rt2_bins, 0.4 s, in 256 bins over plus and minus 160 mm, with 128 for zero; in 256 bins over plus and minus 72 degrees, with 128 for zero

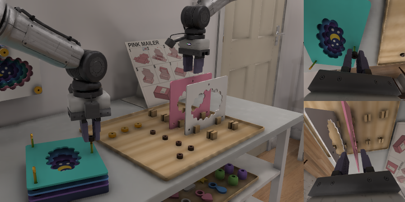R -29 -243 202, 0 0 -100, 98 -21 0, 34. L 14 204 102, 0 0 -100, -53 -85 0, 16. Base. Camera -508 675 400, 55 -78 -29, -81 -58 0

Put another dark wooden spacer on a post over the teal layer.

0 128 128 128 128 128 128 163 128 128 108 128 128 128 254 128 128 128
